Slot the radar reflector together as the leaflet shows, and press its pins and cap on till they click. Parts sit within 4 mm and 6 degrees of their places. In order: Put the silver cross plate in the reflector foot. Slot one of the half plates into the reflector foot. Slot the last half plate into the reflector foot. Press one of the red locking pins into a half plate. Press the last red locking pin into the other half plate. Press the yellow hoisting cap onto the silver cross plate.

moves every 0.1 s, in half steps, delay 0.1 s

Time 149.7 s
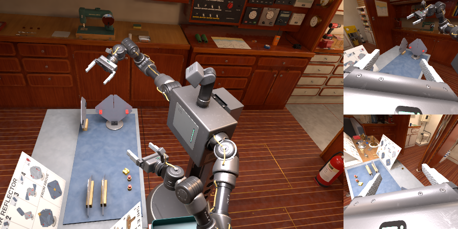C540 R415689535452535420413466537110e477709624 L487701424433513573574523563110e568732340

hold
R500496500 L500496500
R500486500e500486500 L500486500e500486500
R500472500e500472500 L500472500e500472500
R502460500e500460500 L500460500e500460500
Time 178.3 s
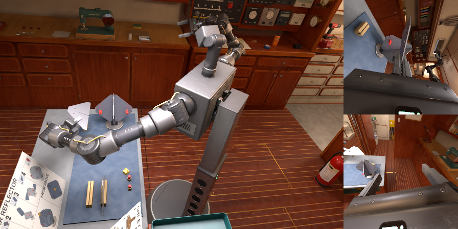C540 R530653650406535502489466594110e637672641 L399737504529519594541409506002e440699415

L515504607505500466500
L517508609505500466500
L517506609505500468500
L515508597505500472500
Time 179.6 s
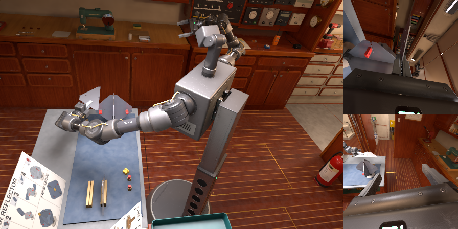C540 R530653650406535502489466594110e637672641 L404739542532500595501400500002e438709451

L500512500
L502524500
L502534502500500498500
L502538502
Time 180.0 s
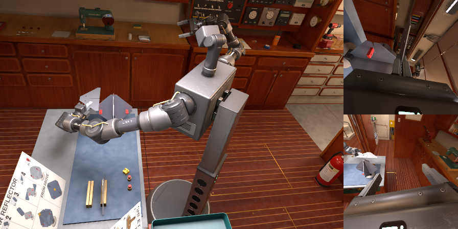C540 R530653650406535502489466594110e637672641 L405742542532500595501400500002e438709452

L502532502
L504530500
L506530500
L506536500
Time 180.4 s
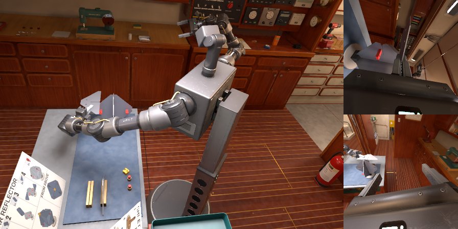C540 R530653651406535502489466594110e637672641 L405749543532500595500400500002e439710456

L504542500
L506546502
L508548502
L514542502
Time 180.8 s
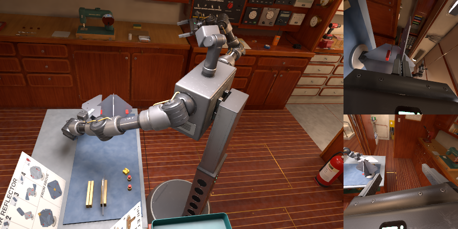C540 R530653650406535502489466594110e637672641 L406757543532500595500400500002e441713462

L518528503
L524514503e506510494
L528506505e503510480
L536500505e503514468
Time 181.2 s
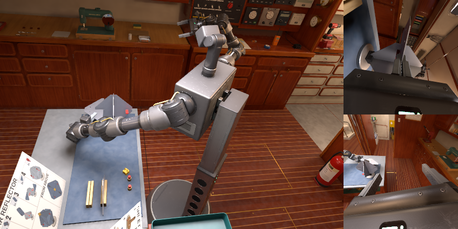C540 R530653650406535502489466594110e637672641 L410764543532500595500400500002e444717464

L544500507e507524458
L550500508
L550500508
L544500507
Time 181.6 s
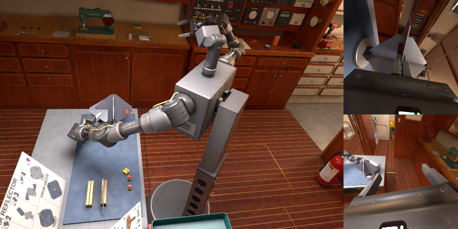C540 R530653650406535502489466594110e637672641 L419764545532500595500400500002e447724454

L532500505
L522500503
L512500500
L506500500
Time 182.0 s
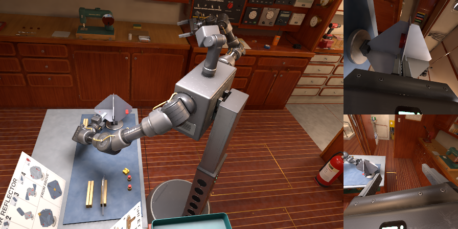C540 R530653650406535502489466594110e637672641 L425764546532500595500400500002e450728450

hold
hold
L500500500500500500516
hold
hold
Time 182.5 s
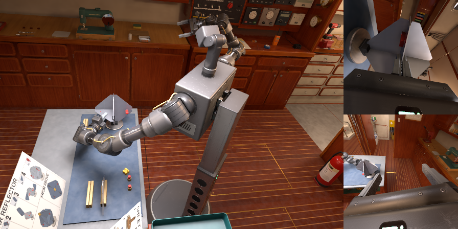C540 R530653650406535502489466594110e637672641 L425764546532500595500400500002e450729449

hold
L500498498
L498498490
L493500478
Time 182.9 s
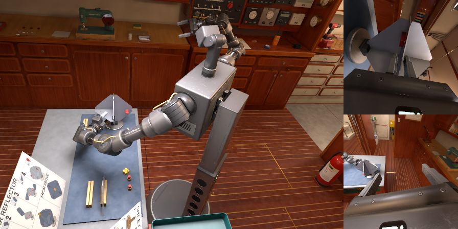C540 R530653650406535502489466594110e637672641 L425763546532500595500400500018e451729449

L485500460
L480498443
L478492429498500498500
L476482421496500494508
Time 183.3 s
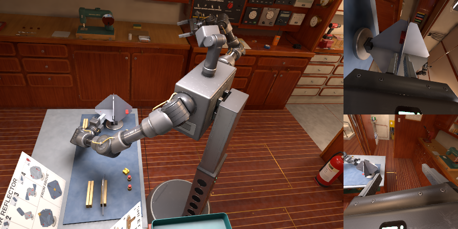C540 R530653650406535502489466594110e637672641 L423764538532500595500400500018e449727444

L479466417490500488500
L482450421486500484511
L486436424481500481500
L488430426479498477503
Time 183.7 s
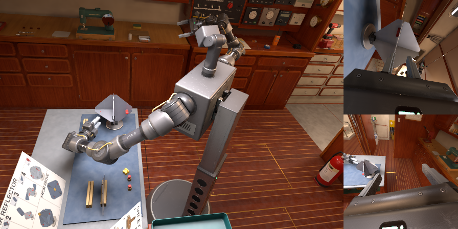C540 R530653650406535502489466594110e637672641 L418757522531504595492400506033e449724430

L486426426479496477500
L486426426477494477500e508466422
L486428428477494479500e504450422
L486428426475492479500e502444424
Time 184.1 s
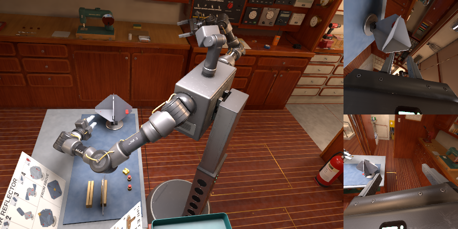C540 R530653650406535502489466594110e637672641 L415741505530516594475406524036e451716410

L486426426477490477500e502438430
L488428428477490477500e502434436
L488428428475488479500e502424438
L488432430475488481500e504424444
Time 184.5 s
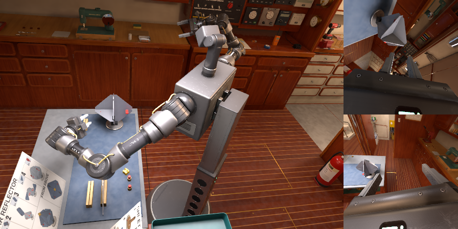C540 R530653650406535502489466594110e637672641 L413728491526527593461415536036e451706399

L486432430475486481500e508418448
L486434432477484483500e507418452
L488442440478484485500e509424460
L490450448480486487500e509434470
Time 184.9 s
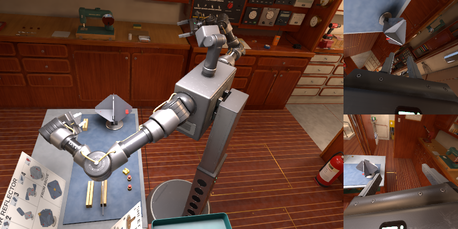C540 R530653650406535502489466594110e637672641 L410714477521540589446429545036e453690388

L493464464486490490500e507454482
L495478478492494494500e502470490
hold
L498498496
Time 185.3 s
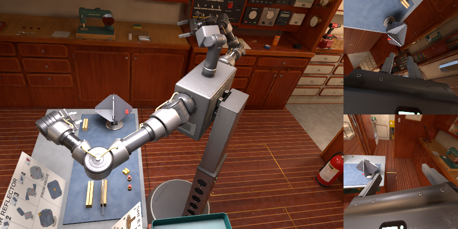C540 R530653650406535502489466594110e637672641 L408706469517548586437438547036e454680383

hold
hold
hold
B500500502
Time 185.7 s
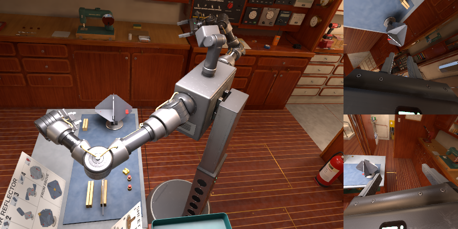C540 R530653650406535502489466594110e637672641 L408706468517548586437438547036e454679383

B500500509
B500500519
B500500529
R496500496 L500500496 B500500539
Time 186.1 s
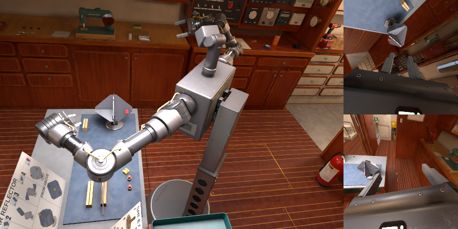C540 R524653649406535498486466593110e633672643 L409705462514548586435438545036e457679380

B500500548
L500500496 B500500556
B500500562
R498498500 B500500568
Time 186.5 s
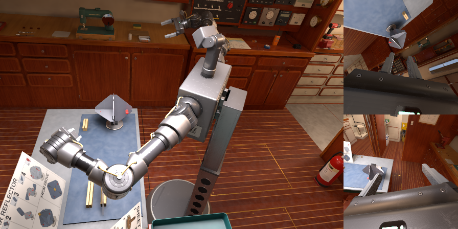C540 R501653639408535484472466590110e612672650 L416706438501548588429438535036e474679365

B500500573
L502500498 B500500578
B500500579
R502500498 B500500581
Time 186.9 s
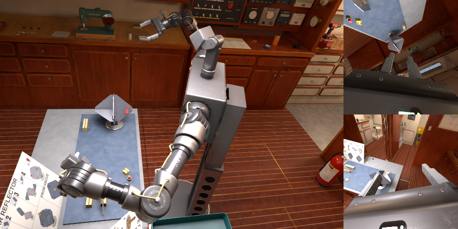C540 R470653620414535464452466581110e577672655 L432706404482548586423438518036e504679347

B500500581
B500500578
L500500500 B500500575
B500500572
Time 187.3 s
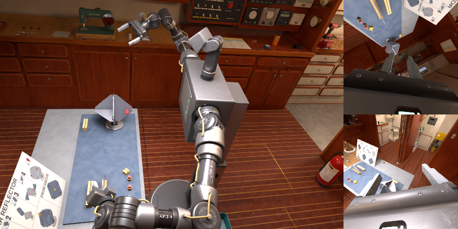C540 R443653592425535445434466568110e538672651 L458706373462548579421438499036e542679335

B500500568
B500500560
L500500502 B500500553
B500500544
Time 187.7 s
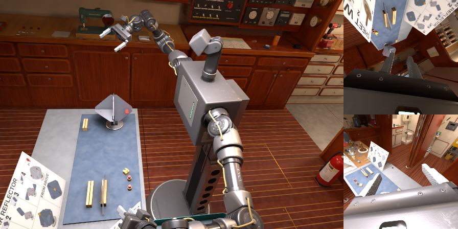C540 R426653565437535431422466553110e507672641 L483706353447548570423438484036e575679332

R500500504 L498498504 B500500536
R500500504 B500500527
R500500504 B500500517
R502500504 L498500502 B499500507
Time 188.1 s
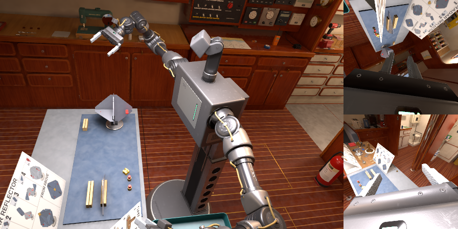C540 R420653550444535425417466545110e489672632 L498706345440548564425438476036e594679334

B492500501
B478500500
B463500500
B452500500
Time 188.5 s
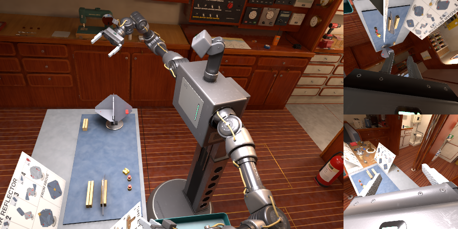C540 R423654551445536425417467545110e493672634 L502707347440548564425439476036e598679335

B445500501
B441500501
B444500501
B453500501
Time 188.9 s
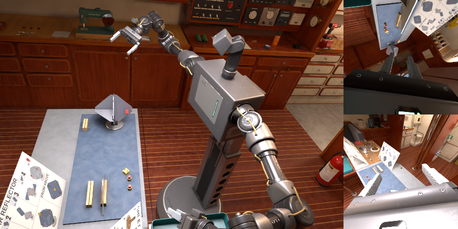C540 R451652563445535424417466545110e519672645 L530705358440548564425438476036e625679347

B465500501
B478500500
B492500498
B499500492
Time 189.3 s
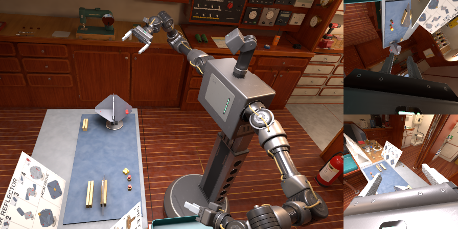C540 R461652567445535424417466545110e528672649 L540705363439548563426438476036e635679351

B501500481
R496502502 L496500502 B501500469
L502496506 B500500459
R506498508 L502496506 B500500449
